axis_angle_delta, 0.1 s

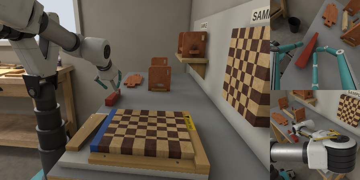R 358 86 75, -12 72 -69, 99 13 -3, 34, tips 0 -49 200, 9 5 200, -9 6 200. Camera 682 -630 324, -28 91 -31, 95 30 -1

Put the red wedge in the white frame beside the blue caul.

position: 0.1 0.1 -1.6; gripper: 3.4; thumb: 0.0 0.0 0.0; index: 0.1 0.0 0.0; middle: 0.0 0.0 0.0
